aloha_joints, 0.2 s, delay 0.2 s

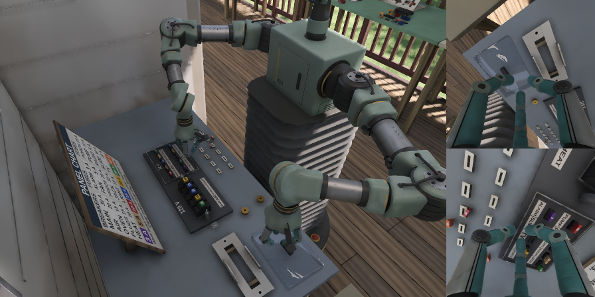R joints 98 27 -123 108 -112 70 -118, 452 -127 61, -1 0 -100, 100 -3 -1, 20, tips 0 -18 146, 15 9 146, -15 9 147. L joints 87 74 -89 116 -126 107 12, 403 398 160, 0 0 -100, 100 7 0, 27, tips 0 22 147, 19 -11 147, -19 -11 147. Torso joints 387. Base. Camera 726 704 901, -33 -64 -69, -89 46 -1
[1.522, 1.290, -1.555, 2.019, -2.197, 1.870, 0.204, 0.19, 0.000, 0.022, 0.147, 0.019, -0.011, 0.147, -0.019, -0.011, 0.147, 1.708, 0.464, -2.155, 1.883, -1.947, 1.221, -2.059, 0.14, 0.000, -0.018, 0.146, 0.015, 0.009, 0.146, -0.015, 0.009, 0.147, 0.387, 0.000, 0.000, 0.000]

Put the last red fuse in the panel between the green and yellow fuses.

[1.522, 1.289, -1.556, 2.016, -2.197, 1.869, 0.203, 0.19, 0.000, 0.022, 0.147, 0.019, -0.011, 0.147, -0.018, -0.011, 0.147, 1.679, 0.593, -2.194, 2.257, -2.229, 1.270, -1.551, 0.14, 0.000, -0.018, 0.146, 0.015, 0.009, 0.146, -0.016, 0.009, 0.147, 0.387, 0.000, 0.000, 0.000]
